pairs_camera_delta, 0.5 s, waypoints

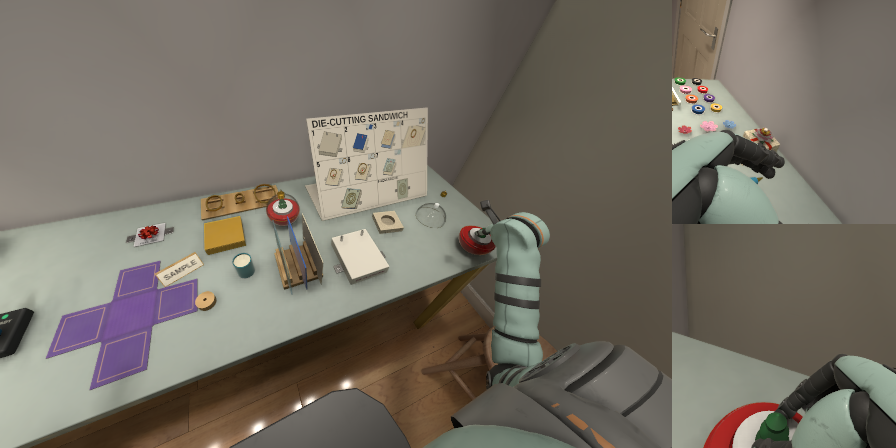R 424 24 644, -19 18 97, 96 -17 22, 8, tips 15 24 104, 14 51 105, 5 38 53. L -387 -15 80, 9 -35 93, 99 -7 -12, 81, tips 13 10 103, 18 -89 104, 3 -89 105. Base. Head -24 38. Camera 528, 7 -68 -73

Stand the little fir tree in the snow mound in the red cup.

R: position x=-1 y=+5 z=+5 rotation rx=+0.1 ry=+0.1 rz=-0.1 grip=-8 thumb thumb_x=+0 thumb_y=+15 thumb_z=-4 index index_x=+2 index_y=-15 index_z=-6 middle middle_x=+0 middle_y=-1 middle_z=+1 | L: position x=-1 y=+1 z=-1 | base forward=+0 left=+0 turn_left=+0.0
